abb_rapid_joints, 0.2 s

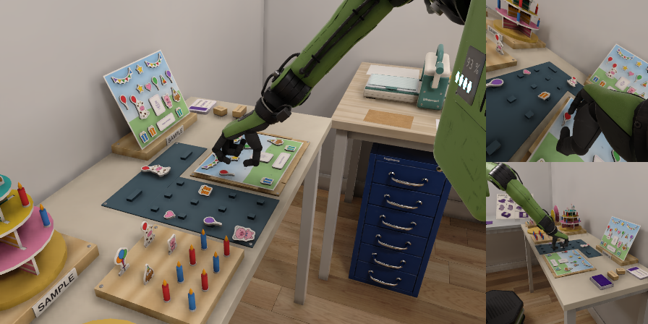R joints -50 84 93 -4 94, 358 -504 35, 5 9 -99, 99 -15 4, 16, tips 17 25 107, 17 69 108, 7 44 74, -10 40 66. Torso joints 750. Base. Camera 286 301 522, 6 -86 -51, -100 -7 -1
MoveAbsJ [-50.3,83.8,93.1,-4.0,93.6], vmax, fine, tool0;
g_MoveTo 16.3;
Set_thumb [17.1,25.0,106.7];
Set_index [16.9,68.8,108.0];
Set_middle [6.6,43.6,73.8];
Set_ring [-10.0,40.4,65.8];
Set_torso [750.5];
Set_base [0.0,0.0,0.0];

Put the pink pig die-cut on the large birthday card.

MoveAbsJ [-47.1,77.9,107.1,-22.3,85.4], vmax, fine, tool0;
g_MoveTo 16.5;
Set_thumb [17.0,25.0,106.7];
Set_index [16.8,69.5,107.8];
Set_middle [6.6,43.7,73.9];
Set_ring [-10.0,40.4,65.9];
Set_torso [748.7];
